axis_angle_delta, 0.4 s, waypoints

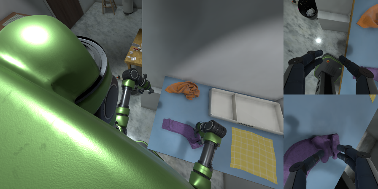R 441 -142 60, -17 -31 -94, -45 -82 35, 31, tips 0 -25 145, 12 23 146, -12 23 146. L 419 334 152, 17 0 -98, 48 -87 8, 40, tips 0 29 146, 12 -28 146, -12 -28 146. Base. Head 44 62. Camera 80 46 942, 34 33 -88, 70 -72 0

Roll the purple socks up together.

right position: -0.8 -1.5 1.8; rotation: 0.89 -0.46 0.00 18.8; gripper: 3.4; thumb: 0.0 -0.1 0.0; index: 0.0 0.1 0.0; middle: 0.0 0.2 0.0
left position: 0.0 0.0 0.0; gripper: 3.9; thumb: 0.0 0.0 0.0; index: 0.0 0.0 0.1; middle: 0.0 0.0 0.1
base: 0.0 0.0 0.0
